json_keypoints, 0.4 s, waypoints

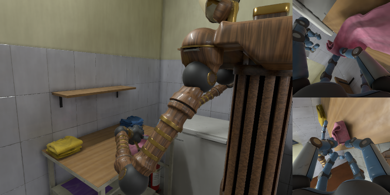R 501 -221 135, 51 72 -47, -80 19 -57, 36, tips 0 -28 179, 28 0 179, 0 28 179, -28 0 179. L 571 -60 96, 14 -91 -40, 1 41 -91, 3, tips 0 6 178, 115 0 177, 0 -17 180, -115 0 177. Base. Camera -132 897 592, 56 -81 -17, -82 -58 3
{"right": {"points": [440.5, -308.0, 191.2, 523.8, -226.8, 150.4, 479.1, -216.1, 118.7], "thumb": [0.0, -27.8, 178.8], "index": [27.5, 0.2, 179.0], "middle": [0.2, 27.6, 179.0], "ring": [-27.6, 0.4, 178.9]}, "left": {"points": [554.7, 48.3, 144.2, 571.6, -55.6, 85.5, 571.4, -65.1, 106.8], "thumb": [0.0, 6.4, 177.5], "index": [115.4, -0.1, 177.0], "middle": [0.4, -16.6, 180.2], "ring": [-115.4, 0.2, 176.8]}, "base": [0.0, 0.0, 0.000]}

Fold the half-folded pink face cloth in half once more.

{"right": {"points": [458.4, -293.2, 191.9, 531.8, -199.0, 161.2, 488.8, -193.6, 125.9], "thumb": [0.0, -27.6, 178.1], "index": [28.2, 0.2, 179.1], "middle": [0.2, 27.6, 179.3], "ring": [-28.3, 0.4, 179.1]}, "left": {"points": [557.9, 45.8, 136.9, 571.7, -64.4, 90.2, 571.7, -70.6, 109.3], "thumb": [0.0, 0.2, 174.6], "index": [115.0, -0.2, 177.1], "middle": [-0.4, -1.4, 171.6], "ring": [-116.0, 0.2, 176.9]}}
